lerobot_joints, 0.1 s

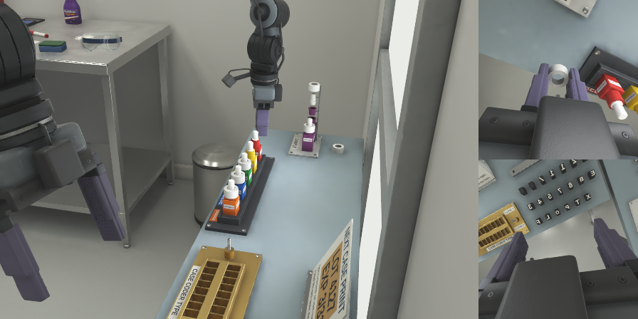R joints -19 -4 4 127 9 -87 -14, 380 -274 271, 34 0 -94, 0 -100 0, 94. L joints 8 74 -71 87 -27 -13 121, 191 516 64, -1 0 -100, 50 -87 0, 27. Torso joints 758. Base. Camera 713 -544 586, -43 78 -46, 87 49 1
{"right_j1.pos": -19.3, "right_j2.pos": -3.7, "right_j3.pos": 4.3, "right_j4.pos": 126.8, "right_j5.pos": 8.7, "right_j6.pos": -87.3, "right_j7.pos": -14.3, "right_grip.pos": 100, "left_j1.pos": 8.0, "left_j2.pos": 74.2, "left_j3.pos": -71.2, "left_j4.pos": 87.2, "left_j5.pos": -27.4, "left_j6.pos": -12.9, "left_j7.pos": 121.1, "left_grip.pos": 29, "t1.pos": 757.5, "forward.pos": 0.0, "left.pos": 0.0, "turn_left.pos": 0.0}

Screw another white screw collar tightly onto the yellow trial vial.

{"right_j1.pos": -19.3, "right_j2.pos": -3.7, "right_j3.pos": 4.3, "right_j4.pos": 126.8, "right_j5.pos": 8.7, "right_j6.pos": -87.3, "right_j7.pos": -14.3, "right_grip.pos": 100, "left_j1.pos": 9.5, "left_j2.pos": 78.6, "left_j3.pos": -69.3, "left_j4.pos": 96.2, "left_j5.pos": -32.9, "left_j6.pos": -15.2, "left_j7.pos": 125.1, "left_grip.pos": 16, "t1.pos": 757.4, "forward.pos": 0.0, "left.pos": -0.1, "turn_left.pos": 0.0}
